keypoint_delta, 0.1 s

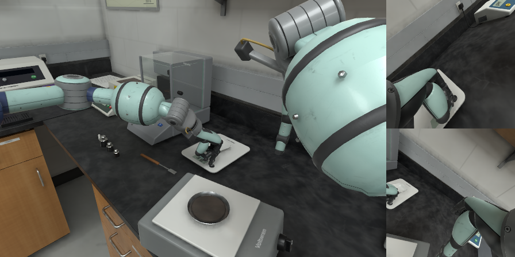R 196 213 375, 0 100 0, 72 0 69, 96, tips 15 -12 123, 21 106 124, 4 106 125, -13 107 122. L 62 451 620, 1 100 2, -90 1 -44, 0, tips 21 -44 80, 17 -48 124, 6 -43 75, -10 -40 66. Camera 488, 1 47 88, 100 -1 0

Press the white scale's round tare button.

R500500500500500500500500500 L500505500t500500500i500500500m500500500r500500500
